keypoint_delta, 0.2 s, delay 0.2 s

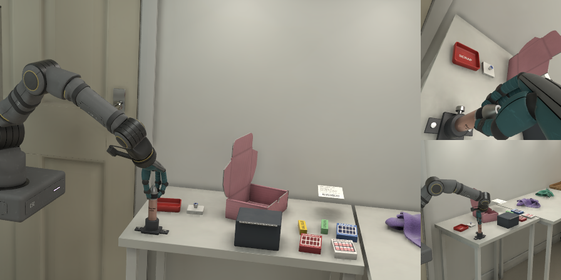R -124 559 1629, 0 100 -1, 62 1 78, 15, tips 12 24 104, 17 52 105, 3 51 105. Camera 1428, 1 24 97, 100 -6 0

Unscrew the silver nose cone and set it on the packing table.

R499500496522500509480500494t499519494i499485494m501492497
